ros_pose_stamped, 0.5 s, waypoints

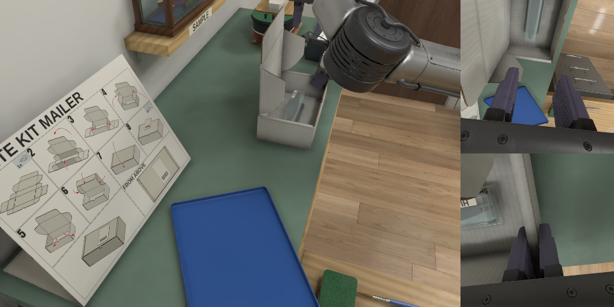R 506 86 858, 33 9 -94, 26 -96 0, 9. L 494 249 1100, 0 0 -100, -97 -25 0, 42. Base. Camera 158 1059 1451, 42 -62 -66, -82 -57 0
right_pose: {position: {x: 0.5057, y: 0.0862, z: 0.8580}, orientation: {x: -0.976, y: -0.132, z: -0.173, w: 0.021}}
right_gripper: {position: 0.0092}
left_pose: {position: {x: 0.4945, y: 0.2486, z: 1.1002}, orientation: {x: -0.791, y: 0.612, z: 0.000, w: 0.001}}
left_gripper: {position: 0.0418}
base: {forward: 0.0000, left: 0.0000, turn_left: 0.000}

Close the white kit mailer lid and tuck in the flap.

right_pose: {position: {x: 0.5058, y: 0.0861, z: 0.8581}, orientation: {x: -0.976, y: -0.132, z: -0.173, w: 0.020}}
right_gripper: {position: 0.0066}
left_pose: {position: {x: 0.5750, y: 0.2711, z: 1.1014}, orientation: {x: -0.792, y: 0.610, z: 0.012, w: -0.014}}
left_gripper: {position: 0.0298}
